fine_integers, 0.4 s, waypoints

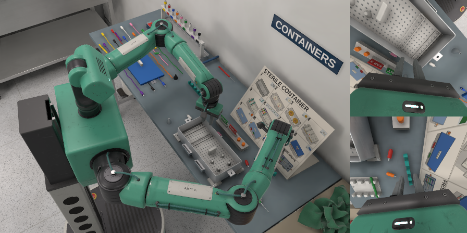R 713 -222 67, 1 0 -100, 93 38 1, 26. L 540 39 99, 0 0 -100, -63 78 0, 25. Base. Camera 83 -794 1274, 21 60 -77, 94 -34 0
71300,-22167,6699,17495,25995,21,2583,53991,3914,9856,10502,-29586,19,2546,0,0,0

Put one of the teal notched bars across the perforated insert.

71308,-22122,6739,17494,25990,13,2583,56261,15581,9908,16699,-26597,1,2546,-3,-14,-2
